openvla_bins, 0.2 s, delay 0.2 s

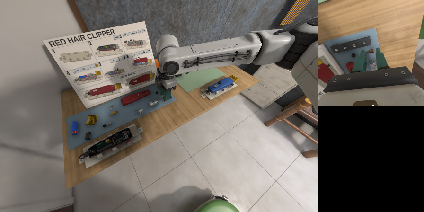R 30 -53 536, 0 58 81, 45 73 -52, 30. Base. Head -28 54. Camera 1300, 0 -58 -81

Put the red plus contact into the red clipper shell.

127 131 131 128 127 127 81 128 128 128 128 128
